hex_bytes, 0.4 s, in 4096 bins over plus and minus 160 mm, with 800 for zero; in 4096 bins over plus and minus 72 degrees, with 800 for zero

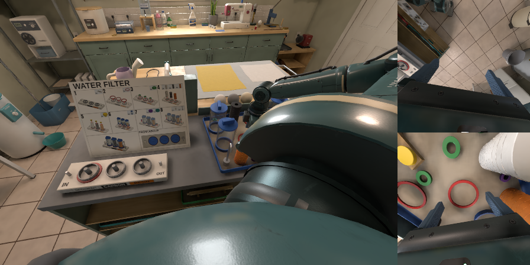R 223 477 456, -1 100 1, -18 0 -98, 98. L -509 196 -164, 0 100 0, -71 0 -71, 110. Base. Head -45 46. Camera 1403, 0 72 70, 100 0 0

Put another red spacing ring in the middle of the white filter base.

7FB7F394D7F880B7F81C7800800800800800800000800800800800800
